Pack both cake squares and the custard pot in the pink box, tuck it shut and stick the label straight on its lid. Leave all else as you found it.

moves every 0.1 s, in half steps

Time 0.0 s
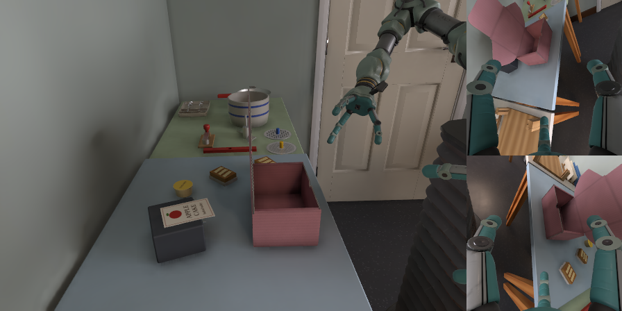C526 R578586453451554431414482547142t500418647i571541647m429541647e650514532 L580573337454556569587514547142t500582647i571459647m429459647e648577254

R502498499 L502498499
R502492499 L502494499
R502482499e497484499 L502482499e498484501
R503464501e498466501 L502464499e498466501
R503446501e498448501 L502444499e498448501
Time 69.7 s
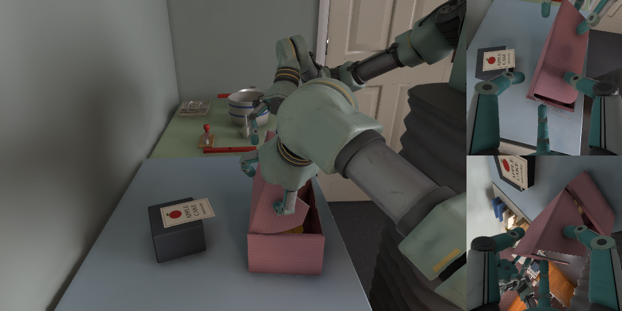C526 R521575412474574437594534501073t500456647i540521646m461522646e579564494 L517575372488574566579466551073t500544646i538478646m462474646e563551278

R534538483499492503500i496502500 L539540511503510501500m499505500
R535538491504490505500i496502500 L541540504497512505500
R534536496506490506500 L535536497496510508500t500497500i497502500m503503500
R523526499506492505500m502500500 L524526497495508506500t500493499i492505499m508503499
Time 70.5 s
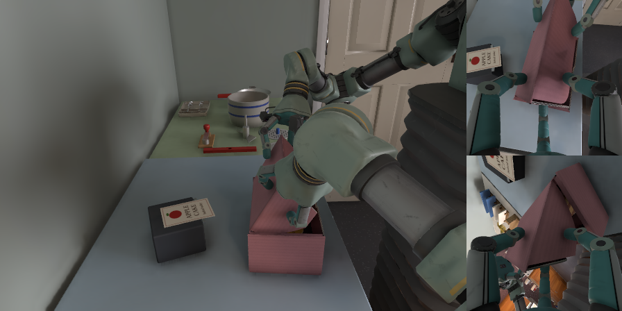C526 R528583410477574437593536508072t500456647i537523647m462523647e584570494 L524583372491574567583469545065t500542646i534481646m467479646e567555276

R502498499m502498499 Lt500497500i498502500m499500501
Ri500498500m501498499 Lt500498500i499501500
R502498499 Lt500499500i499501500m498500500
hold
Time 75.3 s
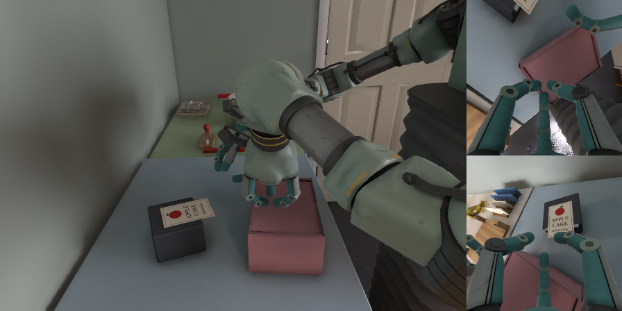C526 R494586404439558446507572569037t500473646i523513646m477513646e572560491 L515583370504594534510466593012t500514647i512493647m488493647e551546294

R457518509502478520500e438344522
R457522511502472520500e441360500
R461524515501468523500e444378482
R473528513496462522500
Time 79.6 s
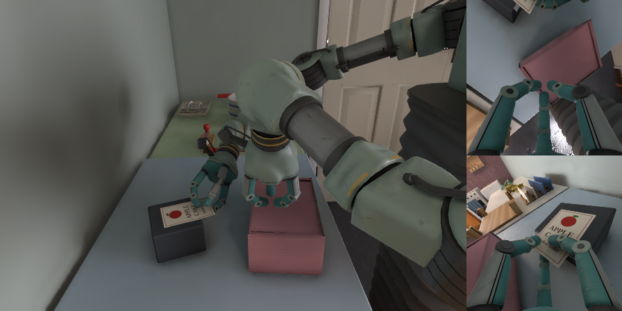C526 R480606400467534412453575547013t500485646i513508646m488507647e556548475 L515583370504594534511466593012t500514647i512493647m488493647e551546294

Rt500504500i496498500m504497500
Rt500504500i496498500m504497500
Rt500504500i496498500m505497500
Rt500504501i495498500m505498500
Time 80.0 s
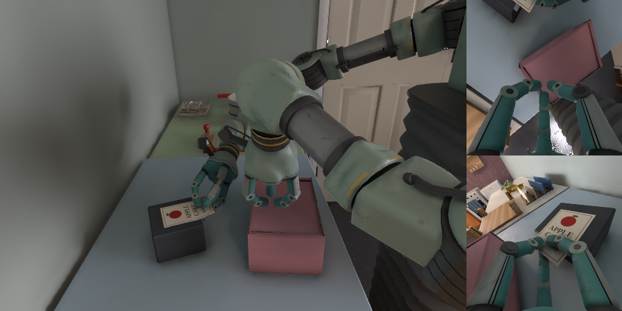C526 R480606400467534412453575547006t500490646i511506647m491505647e556548475 L515583370504594534511466593012t500514647i512493647m488493647e551546294

Rt500504500i494498499m505497499
Rt500505500i493498499m501500499
Rt500501499i496499498m503499498
Rt500504498i493498497m508496496
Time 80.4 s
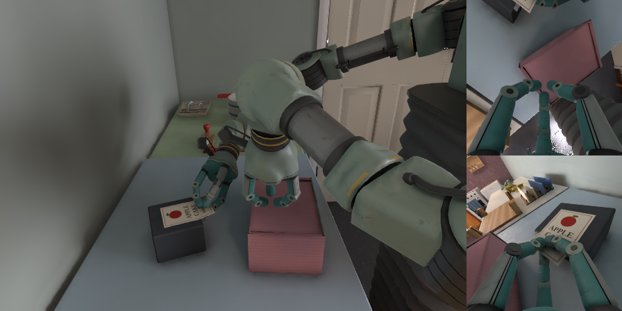C526 R480606400467534412453575547002t500493647i509503647m491505647e556548475 L515583370504594534511466593012t500514647i512493647m488493647e551546294

Rm509495496
R504488499i495499497m507496496
R502472499500502500500m506496497
R504454501i495500498e504484520
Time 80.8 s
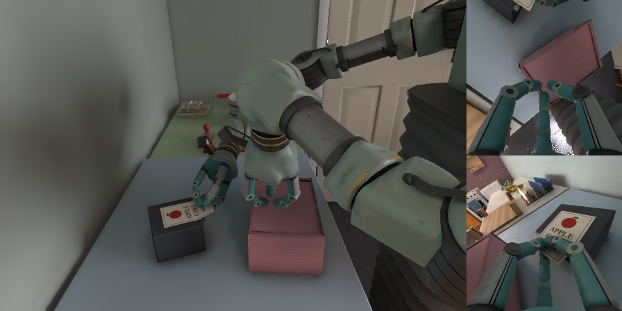C526 R480605400467534412453575547000t500493646i508503647m493505647e556547476 L515583370504594534511466593012t500514647i512493647m488493647e551546294

R507438502t500502499i495498498m505495497e507478529
R512428505
R516424505
R523420507
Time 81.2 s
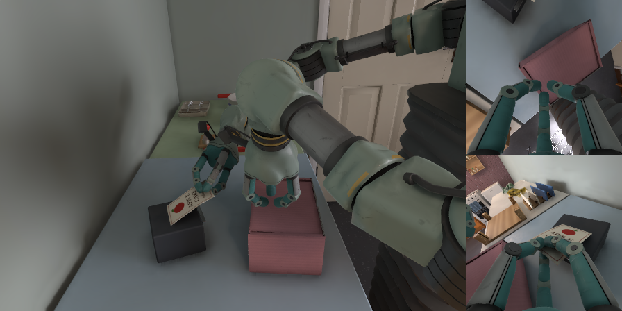C526 R482594401466534412453575547000t500493647i508503647m492504647e557543482 L515583370504594534511466593012t500514647i512493647m488493647e551546294

R536414508500502500500
R554416504502506499500
R578430496501512497500
R599450488503518495500
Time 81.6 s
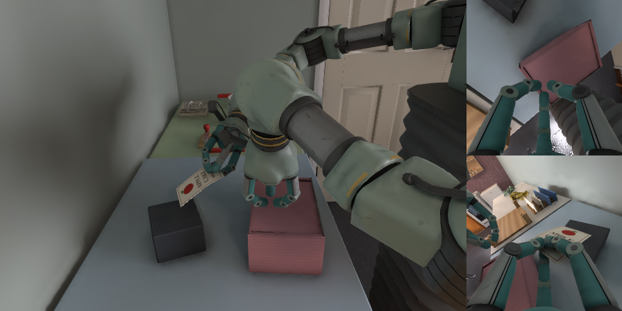C526 R489583401463535414456575549000t500493647i508503647m492504647e561534491 L515583370504594534511465593012t500514647i512493647m488493647e551546294

R610468482503524495500
R612480477502526493500
R614488475502528493500
R612492475500528494500e532522528
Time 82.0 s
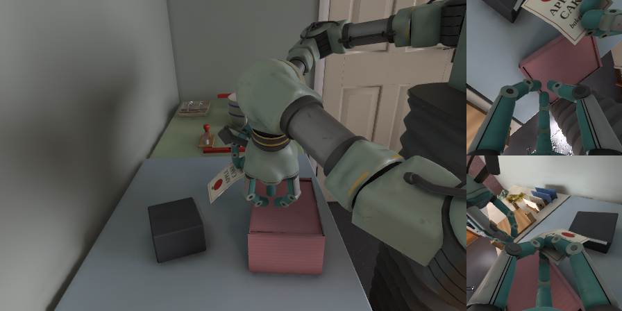C526 R504580399454537419464575555000t500493647i508503647m492504647e567531500 L515583370504594534511466593012t500514647i512493647m488493647e551546294

R614496475501528496500e532542521
R610498476499528496500e531562513
R605500475499528498500e526572502
R594502479499526498500
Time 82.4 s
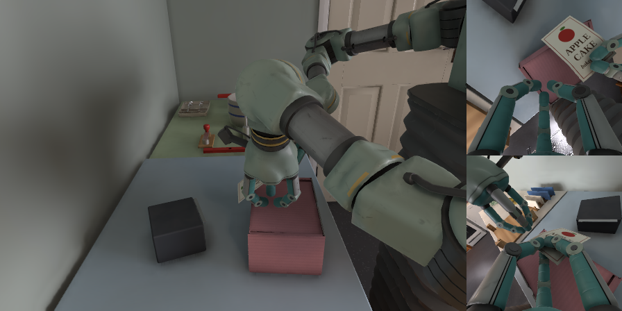C526 R522580395442538428476577560000t500493647i508503647m492504647e572538503 L515583370504594534511466593012t500514647i512493647m488493647e551546294

R582504480500522500500
R560506485498516501500
R537504490498510501500
hold
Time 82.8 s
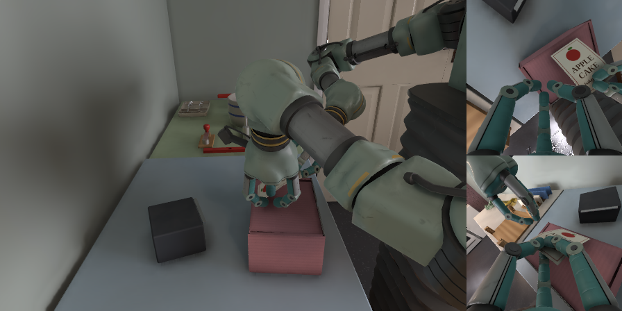C526 R531581393436538433481577561000t500493647i508503647m492504647e574547501 L515583370504594534511466593012t500514647i512493647m488493647e551546294

R508498498500502500500
hold
hold
hold
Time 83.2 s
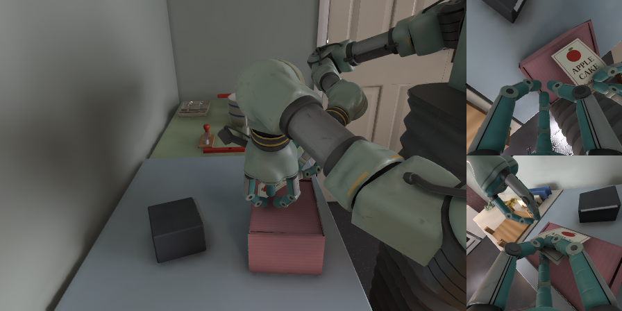C526 R531581393436538433482577561000t500493647i508503647m492504647e574548501 L515583370504594534511466593012t500514647i512493647m488493647e551546294

R502512499498498501500 L503502524
R502528499 L503506549
R508542500498498501500 L504512578500498500500
R515548500498498501500 L502518594e478518582
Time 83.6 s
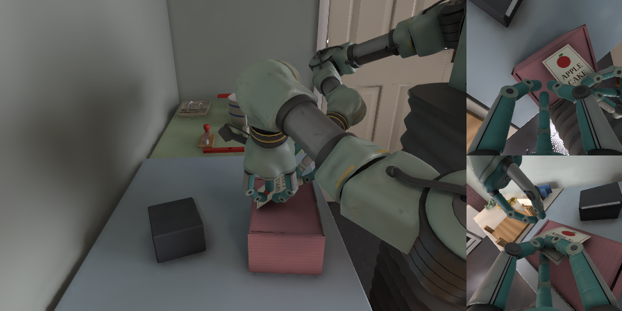C526 R531584393436537432481577560000t500493647i508503647m492504647e576550501 L515584375504594534510465593012t500514647i512493647m488493647e550546298

R518546498 L502526600e480524590
R516540497 L503536597e486530590
R511528496 L506550578
R506514498 L505560557
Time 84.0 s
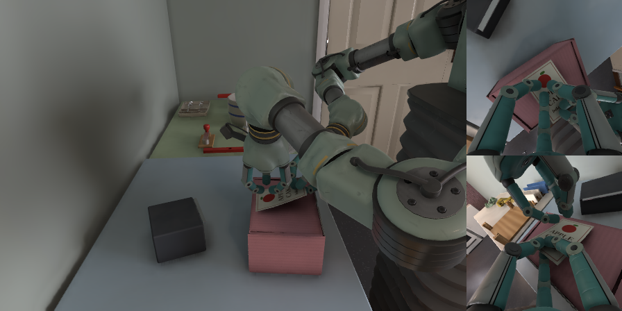C526 R533592392437537432481578560000t500493647i508503647m492504647e578555501 L515590392504594534510466593012t500514647i512493647m488493647e547550311

L505562530
L504554513501500502500
L503536503
hold
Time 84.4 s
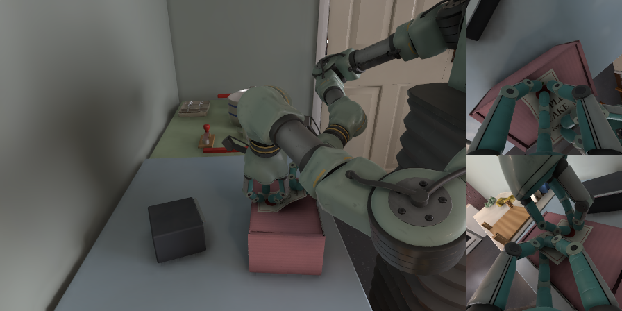C526 R533592393437537432481578560000t500493647i508503647m492504647e579556501 L515598394504594534510466593011t500514647i511494646m488493646e549555315

hold
Li502498501
hold
hold
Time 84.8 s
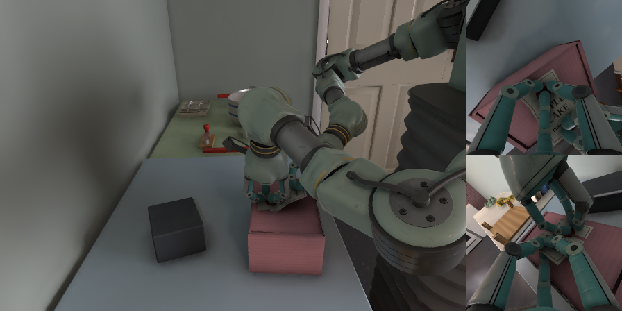C526 R533592393437537432481578560000t500493647i508503647m492504647e579556501 L515598394503594534510466593009t500514647i510495645m489495646e549555315

Li503497502
Lm499497501
R499498498 Li504496503m498497502
hold
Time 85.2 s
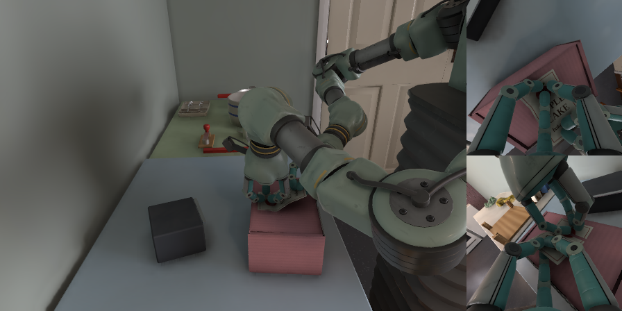C526 R533592393437537432481578560000t500493647i508503647m492504647e579556501 L515598394503594534510466593009t500514647i510495645m489495646e549555315

Li504495503m498496502
Li505495503
hold
Lm497496502
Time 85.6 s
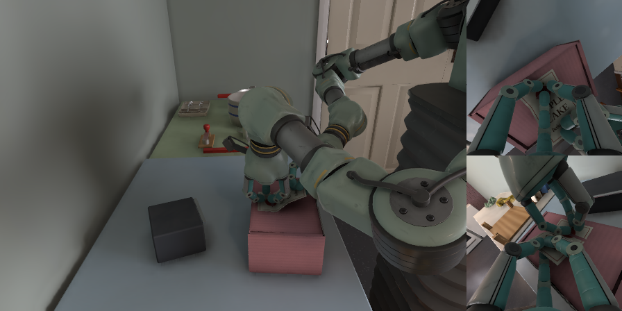C526 R533592393437537432481578560000t500493647i508503647m492504647e579556500 L515598395503594534510466593010t500514647i511494646m489494646e549555315

Li506495503
Ri496499498m503496498 Li506495504m497496503
Rt500501499i499500499m501499499
Rt500499500i501500500m499500500 Li507494504
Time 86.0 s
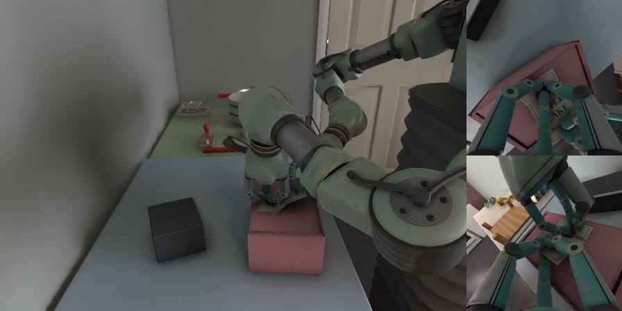C526 R533592393437537432481578560001t500493647i508503647m492504647e579556500 L515598395503594534510466593010t500514647i511494646m489494646e549555315

Rt500498500i502501500m498501500 Lm496496503
Rt500496500i503502500m497502500
Rt500495500i504502500m496502500 Lm495495502
Rt500492500i505504500m492505500 Li508494504
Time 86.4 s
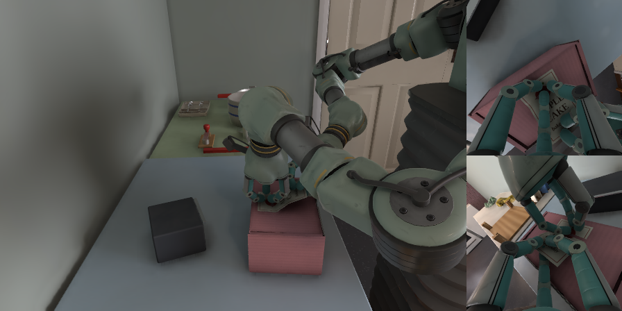C526 R533592392437537432481578560008t500488646i512505647m489506647e579556500 L515598395503594534510466593010t500514647i511494646m489494646e549555315

Rt500494500m493504499
Rm494504499
Ri501502500 Li509494504m495495503
R504496499
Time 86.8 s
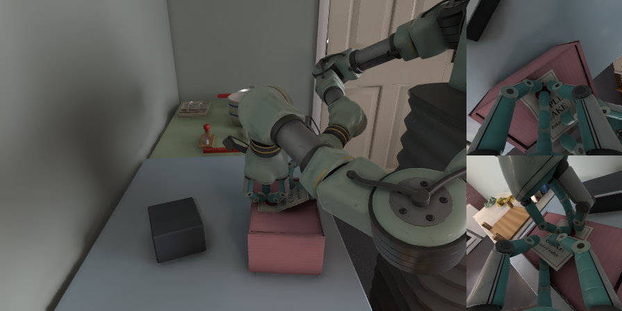C526 R533592392437537432481578560020t500483646i515508647m482510646e579556500 L515598395503594534510465593010t500514647i510493646m489493646e549555315

R512492498 Li510494504
R522488497m501500500
R534482496m502498500 Li510493505m494495503
R543476503501500497500 Li511493505
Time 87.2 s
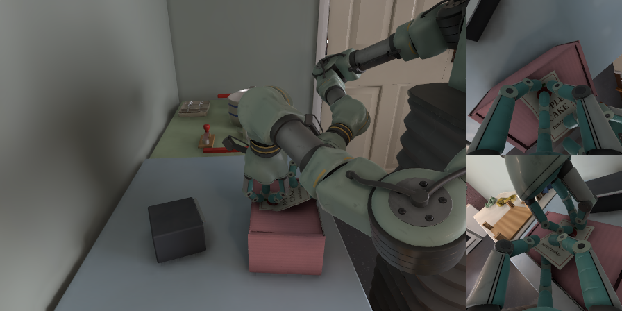C526 R535591392437537432481578560021t500483646i515509647m484514647e579556501 L515598395503594534510465593012t500514647i512494646m487493647e549555315

R532470542508502491500m502494499
R513468588520504483500 L503506495i507494503
R484476629533508473500m502493498 L501494496i507494503m498495502
R463488648545512465500 L507482496i506494503m499495502
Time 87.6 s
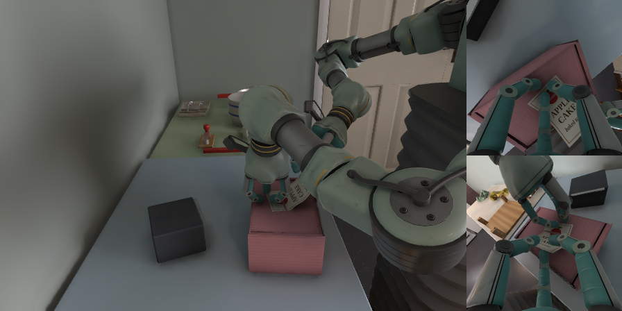C526 R538587402438546436487574566018t500483646i515509647m485509646e581546508 L516598395503594534510465593014t500514647i514493647m486493647e549555315

R451502650551516461500m501499500 L536478493
R447506645553518462500m500501501 L566482490i503496502m500498500
R454508628548518466500 L568502489i497502499m503503498
R462504606542516472500 L549520491i494504497m503504498e519530486
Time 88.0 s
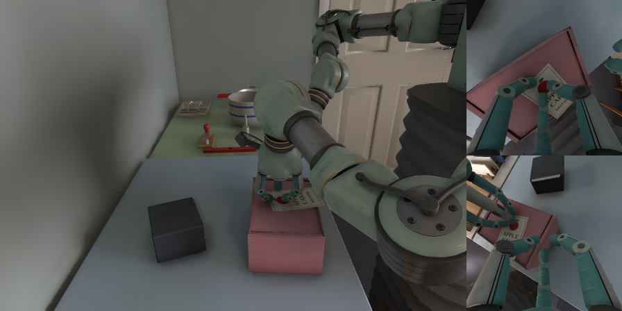C526 R529590427446574459507552585018t500483646i515509647m485508647e582524514 L523596394503594534510466593018t500514647i517489649m486490648e550556312

R477502572528510481500 L525524494i494505497
R487500540515506489500 L510514497
L506494498i498501499
L510480499
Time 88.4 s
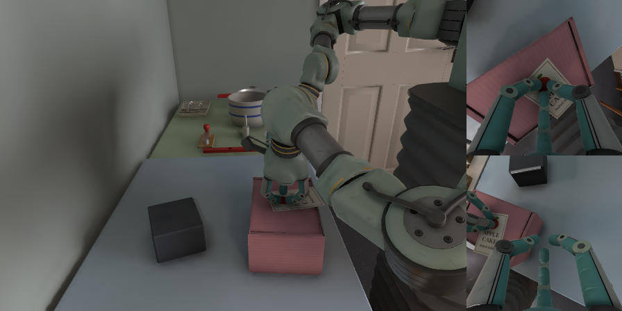C526 R527590435450580468513544589018t500483646i515509647m485508647e582516514 L525598393503594534510466593012t500514647i512494646m488493647e551558311

L539474496i499499500
L567478492
L566502490
L548524491
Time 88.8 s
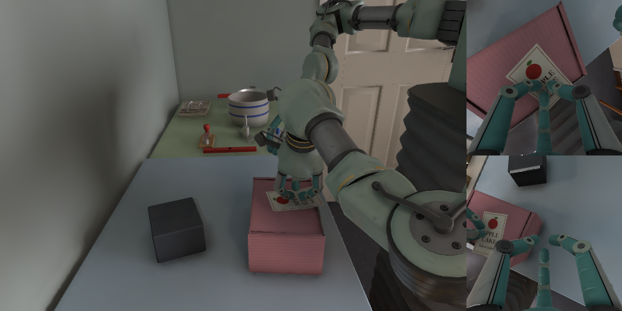C526 R527590435450580468514544589018t500483646i515509647m485508647e581516513 L533596393503594534510466593012t500514646i512493646m488493647e552558308

L523528495
hold
L502490499
L501470497i501500501
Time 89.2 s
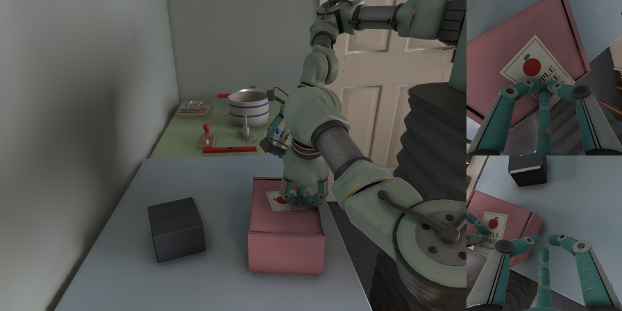C526 R526590435450580468514544589018t500483646i515509647m485508647e581516513 L534599392504594534510466593011t500514646i511493646m488493647e553560307

L498448492i501499501e485474500
L493432483e482464495
L488430476e484462488
L487438473
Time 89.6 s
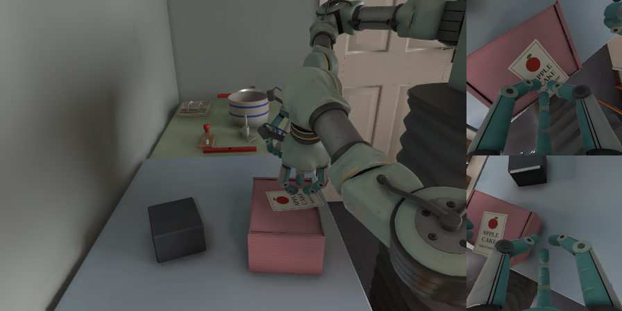C526 R526590435450580468514544589018t500483646i515509647m485508647e581516513 L533591391504594534510466593012t500514646i512493647m488493647e551556307

L491456478
L495474485
hold
hold
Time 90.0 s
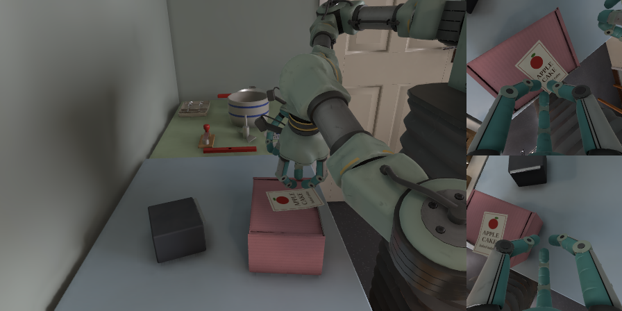C526 R526590435450580468514544589018t500483646i515509647m485508647e581516513 L532585388504594534510466593012t500514646i512493647m488493647e550552305

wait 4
L503498497
hold
hold
R522494476493492504500t500496500i504502500m496502500 L505504477506500500500
R542492455485486511500t500487500i511506500m489507500 L506512458515500500500
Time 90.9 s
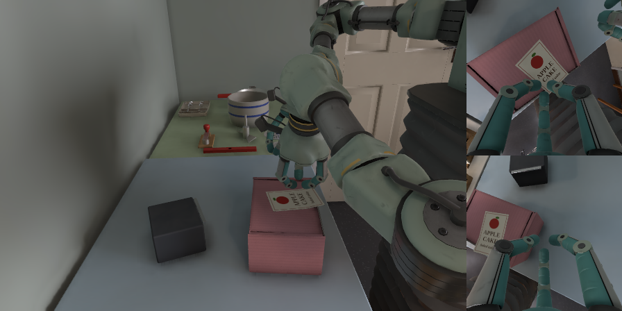C526 R527590434450580466512545588021t500481646i516509647m484509647e582516514 L532586387504594535510465593012t500514646i512493647m488493647e550553304

R564492430474476517500t500487500i512507500m488507500 L509526441520500498500
R575492411467472521500t500490500 L509538434524498497500
R575496399461468523500 L508550445522500497500
R573500391457468524500 L504556459518500498500
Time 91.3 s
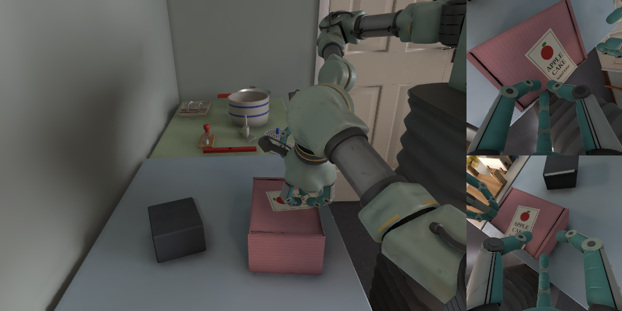C526 R536589422448569450497557582045t500469647i526515647m474515647e585525516 L533590379505589545509455589012t500514646i512493647m488493647e559560293

R565510387458468526500 L503554476512500498500
R558520385458470528500 L500546487
R547530389463474530500 L501530496
R534538395467480529500 Le509516503
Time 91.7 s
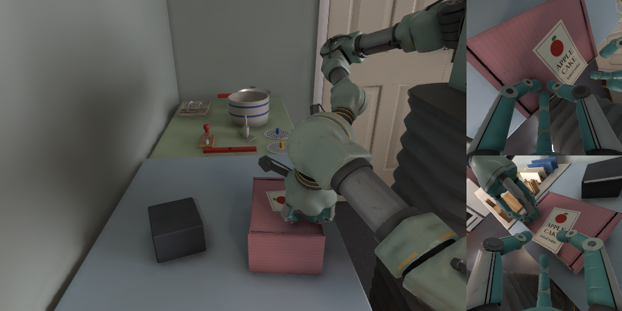C526 R546592403450546427474572564046t500469647i527516647m473515647e587543513 L533598377505587549509450586012t500514646i512493647m488493647e564565289

R518542410476486524500
R504544427485492517500 L504500499
R498532453491496511500
hold
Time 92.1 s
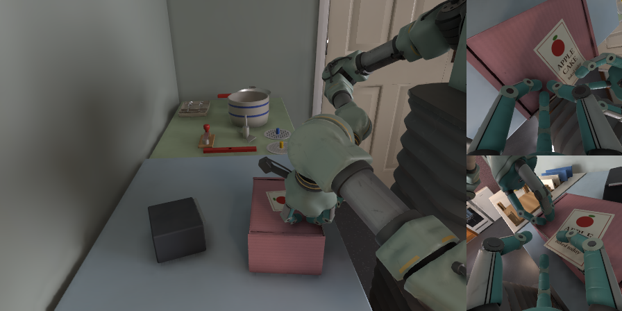C526 R547597392450536421464575556046t500469647i527516647m473515647e588559506 L533599377505587549509450586011t500514646i512494647m488493647e565566290

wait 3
Li500498500
hold
hold
R493498498 L502502499
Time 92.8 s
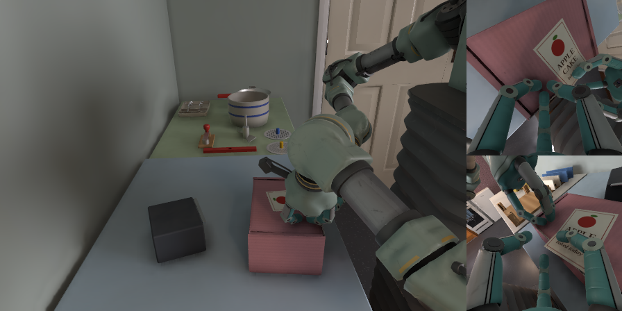C526 R547598391450534420463575555046t500469647i527516647m473515647e588561505 L533599377505587549509450586011t500514646i512494646m488493646e565566290

R482498497 Li501497501
R475498495 L502504499
R475496495
R482494495
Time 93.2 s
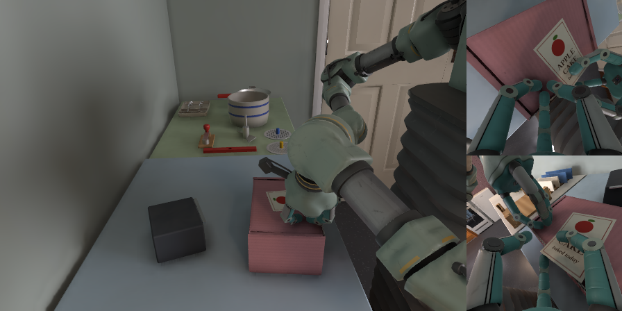C526 R543598390450534420463575555046t500469647i527516647m473515647e586560504 L533599377505587549509450586011t500514646i512494646m488494646e565566290

R489490497
R495488497
R499486498 Li501496502
R502486499
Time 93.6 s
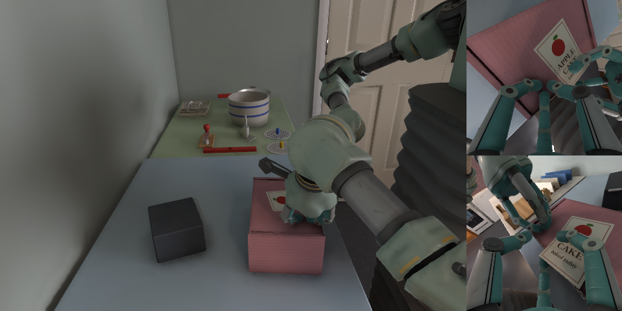C526 R542597390450534420463575555046t500469647i527516647m473515647e585559503 L533599377505587549509450586011t500514646i512494646m488494646e565567290

R502486499 Li501495502m499498501
R500490500
hold
Li502494502
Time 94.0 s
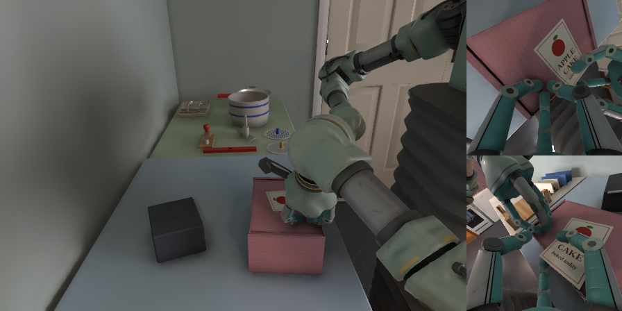C526 R542596390450534421463575555046t500469647i527516647m473515647e584558504 L533599377505587549509450586011t500514646i511494646m488494646e565566290

hold
Lm499497501
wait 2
R502494499t500508500i492496500m508496500 Li502493503
R502492499t500512500i489494500m511494500
